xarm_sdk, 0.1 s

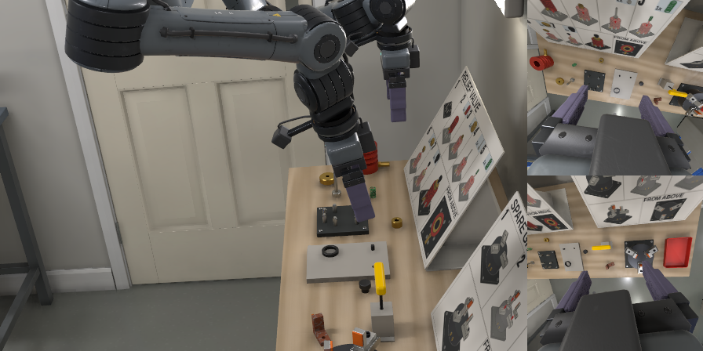R 374 -425 357, 20 11 -97, 11 -99 -9, 94. L 460 -57 332, 0 0 -100, 0 -100 0, 94. Base. Camera 366 -1561 1043, -11 87 -49, 99 6 -11
right.set_servo_cartesian([373.5, -424.9, 356.7, -174.9, -11.9, 5.2])
right.set_gripper_position(850)
left.set_servo_cartesian([459.6, -57.5, 332.4, 180.0, 0.0, 0.0])
left.set_gripper_position(850)
base.move(0.0, 0.0, 0.0)

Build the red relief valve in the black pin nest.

right.set_servo_cartesian([387.8, -410.0, 339.1, -173.7, -19.0, 6.1])
left.set_servo_cartesian([459.7, -57.4, 332.4, 180.0, 0.0, 0.0])
base.move(0.0, 0.2, 0.0)
